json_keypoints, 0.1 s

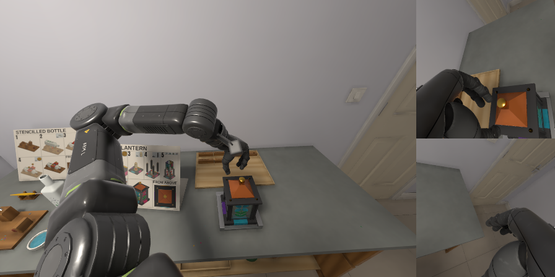R 416 -127 522, 0 0 -100, 100 0 0, 96, tips 15 -12 123, 21 106 124, 4 106 125, -13 107 122, -28 104 102. L 362 237 302, 0 0 -100, -97 25 0, 36, tips 15 -22 125, 24 -73 126, 7 -73 125, -10 -40 66, -21 -39 60. Base. Head 44 31. Camera 73 64 630, 59 59 -54, 70 -72 -2
{"right": {"points": [415.9, -127.4, 641.6, 358.4, -127.2, 521.4, 474.4, -127.2, 521.8], "thumb": [15.0, -12.0, 123.1], "index": [21.1, 105.6, 124.2], "middle": [4.0, 106.3, 125.3], "ring": [-12.5, 106.7, 121.6], "little": [-28.1, 104.4, 102.2]}, "left": {"points": [362.1, 236.8, 421.6, 335.2, 243.6, 301.5, 389.5, 229.7, 301.6], "thumb": [15.2, -21.6, 124.6], "index": [23.6, -72.6, 125.9], "middle": [6.6, -72.7, 125.3], "ring": [-9.9, -40.4, 65.9], "little": [-21.2, -38.9, 59.8]}, "base": [0.0, 0.0, 0.000], "head": [0.770, 0.549]}

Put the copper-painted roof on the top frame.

{"right": {"points": [416.2, -127.6, 641.5, 358.6, -127.3, 521.4, 474.6, -127.3, 521.7], "thumb": [14.9, -12.0, 123.1]}, "left": {"points": [359.5, 237.6, 421.7, 332.6, 244.8, 301.6, 386.8, 230.9, 301.7], "thumb": [15.1, -21.7, 124.6], "ring": [-9.9, -40.5, 65.9], "little": [-20.9, -38.8, 59.8]}, "base": [0.1, 0.1, 0.000]}
